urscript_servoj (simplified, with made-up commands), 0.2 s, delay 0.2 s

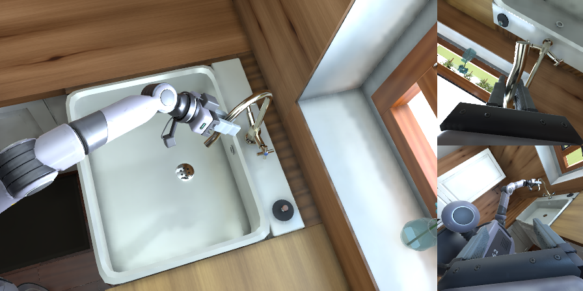R joints 70 28 -19 92 -46 85 -7, 380 -114 1309, -32 95 -7, 87 27 -41, 94. L joints 142 36 121 56 68 41 139, 456 785 1159, 70 40 -59, -67 65 -36, 24. Torso joints 378. Camera 550 338 2037, -10 40 -91, 88 46 11
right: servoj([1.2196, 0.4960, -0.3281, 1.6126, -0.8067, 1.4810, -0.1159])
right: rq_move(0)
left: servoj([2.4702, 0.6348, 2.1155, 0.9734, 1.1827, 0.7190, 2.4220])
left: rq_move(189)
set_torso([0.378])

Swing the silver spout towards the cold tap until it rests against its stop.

right: servoj([1.2221, 0.4942, -0.3299, 1.6118, -0.8080, 1.4800, -0.1148])
left: servoj([2.3424, 0.6175, 2.2438, 0.9084, 1.3510, 0.5705, 2.5870])
left: rq_move(207)
